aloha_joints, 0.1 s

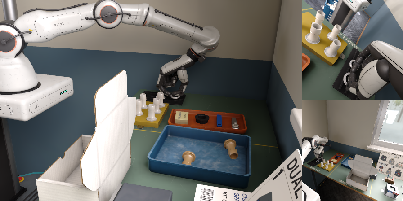R joints -32 71 40 -32 133 154, 557 361 27, -4 2 -100, -99 -13 3, 0, tips 25 55 154, 26 77 157, 9 63 92, -14 59 82, -31 59 74. Torso joints 449. Base. Camera 866 -813 478, -30 88 -36, 95 33 0
[-0.554, 1.231, 0.691, -0.561, 2.317, 2.687, 0.00, 0.025, 0.055, 0.154, 0.026, 0.077, 0.157, 0.009, 0.063, 0.092, -0.014, 0.059, 0.082, -0.031, 0.059, 0.074, 0.449, 0.000, 0.000, 0.000]

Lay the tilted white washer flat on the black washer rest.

[-0.568, 1.253, 0.661, -0.596, 2.333, 2.708, 0.00, 0.024, 0.059, 0.152, 0.027, 0.073, 0.155, 0.009, 0.063, 0.091, -0.014, 0.060, 0.082, -0.030, 0.059, 0.074, 0.449, 0.000, 0.000, 0.000]
